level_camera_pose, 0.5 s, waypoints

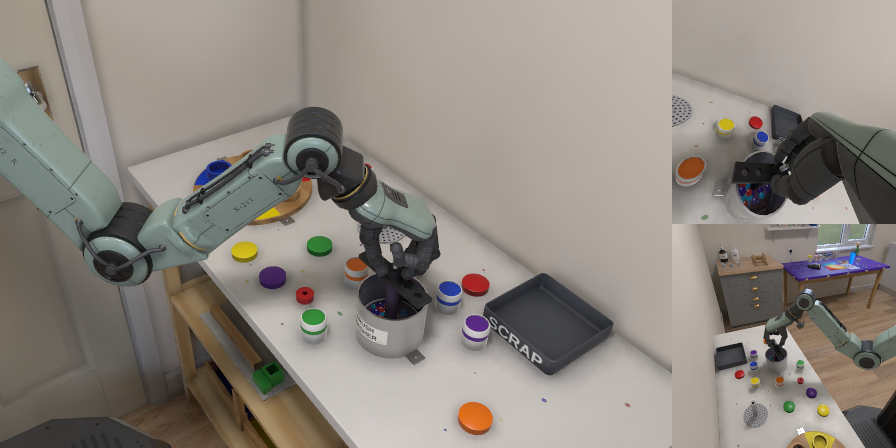R 100 649 736, 0 100 0, 99 0 12, 17, tips 20 38 148, 31 74 150, 8 74 150, -14 48 80. Base. Camera 796, 1 61 79, 100 -2 0
R525662434500600500599500512017t500500500i500500500m500500500r500500500 B500500500

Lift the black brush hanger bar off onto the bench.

R525658434500600500599500512000t502514496i499492498m499492497r500500496
